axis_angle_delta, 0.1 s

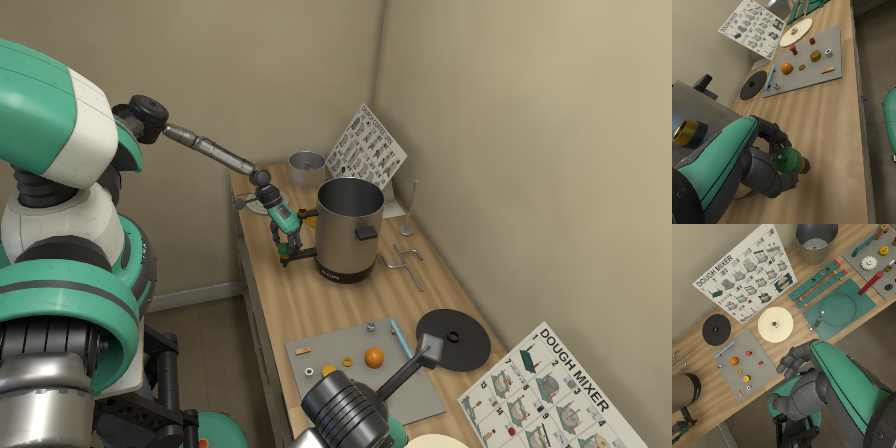R 377 -339 467, 5 79 -61, 48 -56 -68, 30, tips 15 24 125, 24 69 125, 6 69 125, -10 40 66, -22 39 60. L 418 353 118, 0 0 -100, -59 80 1, 33, tips 15 -22 124, 24 -70 126, 6 -70 125, -10 -43 56, -22 -42 51. Base. Camera 215 -615 1034, 27 72 -64, 95 -30 6

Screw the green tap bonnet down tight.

right position: 0.0 0.0 0.0; gripper: 3.0; thumb: 0.0 0.0 0.0; index: 0.0 0.0 0.0; middle: 0.0 0.0 0.0; ring: 0.0 0.0 -0.1; little: 0.0 0.0 0.0
left position: 0.0 0.0 0.0; rotation: 0.00 0.00 1.00 2.2; gripper: 2.0; thumb: 0.0 0.0 0.0; middle: 0.0 0.1 -0.1; ring: 0.0 0.0 0.0; little: 0.1 0.1 0.1
base: 0.0 0.0 0.0
